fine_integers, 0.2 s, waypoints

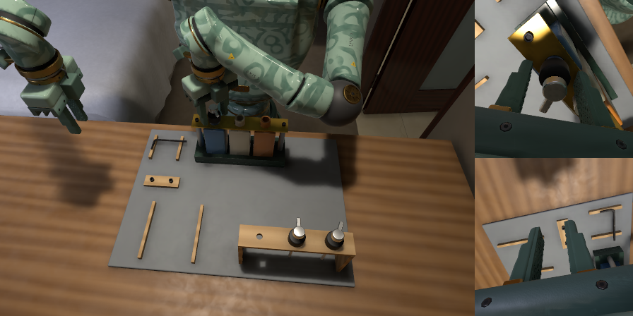R 498 -277 236, 1 -1 -100, -100 -9 -1, 25. L 368 -27 164, 0 0 -100, -71 70 0, 47. Base. Camera 853 119 695, -57 -11 -82, -17 99 -1
49750,-27669,23618,-23117,21211,-204,2451,36767,-2655,16388,12075,-28991,-2,4654,0,0,0

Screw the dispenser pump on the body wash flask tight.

49763,-27663,23623,-23115,21210,-206,2451,36731,-2640,17711,12719,-28710,-9,4654,-6,1,0
